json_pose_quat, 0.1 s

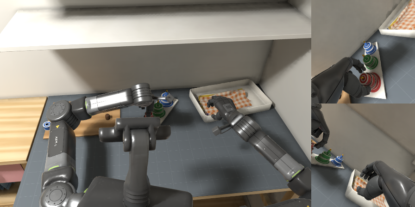R 626 -198 106, 54 30 -79, 69 38 61, 30, tips 15 24 124, 21 69 125, 4 69 125, -13 70 122, -28 72 109. L 587 68 75, 0 0 -100, -99 -11 0, 48, tips 15 -15 125, 24 -78 126, 7 -79 125, -9 -40 65, -21 -39 59. Base. Camera -198 -105 855, 73 14 -67, 19 -98 1
{"right": {"position": [0.626, -0.198, 0.106], "rotation": [0.164, 0.483, 0.814, 0.280], "gripper": 0.030, "thumb": [0.015, 0.024, 0.124], "index": [0.021, 0.069, 0.125], "middle": [0.004, 0.069, 0.125], "ring": [-0.013, 0.070, 0.122], "little": [-0.028, 0.072, 0.109]}, "left": {"position": [0.587, 0.068, 0.075], "rotation": [0.000, -0.747, 0.665, 0.001], "gripper": 0.048, "thumb": [0.015, -0.015, 0.125], "index": [0.024, -0.078, 0.126], "middle": [0.007, -0.079, 0.125], "ring": [-0.009, -0.040, 0.065], "little": [-0.021, -0.039, 0.059]}, "base": [0.000, 0.000, 0.000]}

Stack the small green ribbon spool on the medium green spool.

{"right": {"rotation": [0.164, 0.482, 0.814, 0.280], "index": [0.021, 0.070, 0.125], "middle": [0.004, 0.070, 0.125]}, "left": {"position": [0.587, 0.068, 0.094], "thumb": [0.015, -0.016, 0.125], "ring": [-0.010, -0.040, 0.065]}}
